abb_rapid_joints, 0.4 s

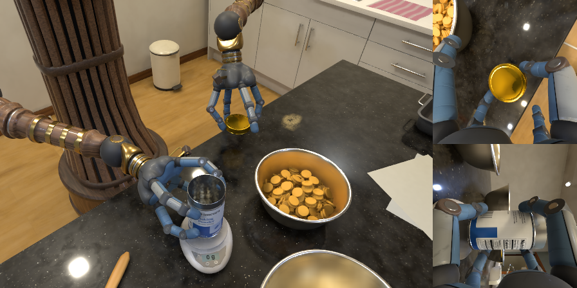R joints 47 42 -85 80 -59 -21 149, 964 -159 119, 98 22 -1, 17 -70 69, 97, tips 0 -60 178, 56 -6 177, -6 57 177, -56 9 177. L joints 49 68 -97 108 -133 67 -49, 769 142 82, 46 -19 -87, -40 -92 0, 76, tips 0 53 178, 116 0 177, 0 -43 178, -116 0 177. Torso joints 393. Camera 1253 -420 672, -53 51 -68, 67 74 4
T_ROB_R: MoveAbsJ [46.6,41.9,-85.1,80.2,-59.4,-20.9,148.5], vmax, fine, tool0;
T_ROB_R: g_MoveTo 96.9;
T_ROB_R: Set_thumb [0.0,-59.9,177.7];
T_ROB_R: Set_index [56.5,-6.4,177.2];
T_ROB_R: Set_middle [-5.7,56.6,177.3];
T_ROB_R: Set_ring [-55.8,9.2,177.2];
T_ROB_L: MoveAbsJ [48.9,68.3,-97.0,107.7,-132.9,66.7,-49.4], vmax, fine, tool0;
T_ROB_L: g_MoveTo 76.2;
T_ROB_L: Set_thumb [0.0,52.7,177.7];
T_ROB_L: Set_index [116.3,0.0,176.7];
T_ROB_L: Set_middle [0.4,-43.1,178.4];
T_ROB_L: Set_ring [-115.9,0.0,177.3];
Set_torso [392.6];

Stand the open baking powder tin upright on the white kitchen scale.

T_ROB_R: MoveAbsJ [46.6,41.9,-85.2,80.3,-59.4,-20.9,148.5], vmax, fine, tool0;
T_ROB_R: g_MoveTo 81.8;
T_ROB_R: Set_thumb [-2.0,-33.9,169.7];
T_ROB_R: Set_index [29.2,22.8,166.3];
T_ROB_R: Set_middle [22.3,27.6,165.3];
T_ROB_R: Set_ring [-19.3,-21.9,161.3];
T_ROB_L: MoveAbsJ [49.8,64.9,-99.5,104.8,-136.2,63.7,-50.9], vmax, fine, tool0;
T_ROB_L: g_MoveTo 61.3;
T_ROB_L: Set_thumb [0.0,9.6,157.6];
T_ROB_L: Set_index [115.9,0.0,176.8];
T_ROB_L: Set_middle [0.6,14.9,137.3];
T_ROB_L: Set_ring [-115.6,0.0,177.4];
